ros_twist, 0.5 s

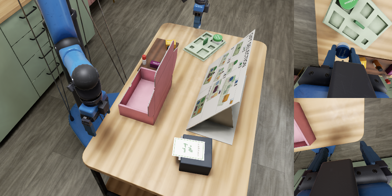R 342 -450 166, 0 0 -100, 0 -100 0, 94. L 506 345 111, 0 0 -100, 0 -100 0, 39. Base. Camera 694 -829 880, -25 58 -77, 93 37 -2

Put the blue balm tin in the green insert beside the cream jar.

right_twist: {linear: {x: 0.000, y: 0.000, z: 0.000}, angular: {x: 0.00, y: 0.00, z: 0.00}}
right_gripper: {position: 0.094}
left_twist: {linear: {x: 0.115, y: 0.065, z: -0.100}, angular: {x: 0.00, y: 0.00, z: 0.00}}
left_gripper: {position: 0.029}
cmd_vel: {linear: {x: 0.000, y: 0.000}, angular: {z: 0.000}}
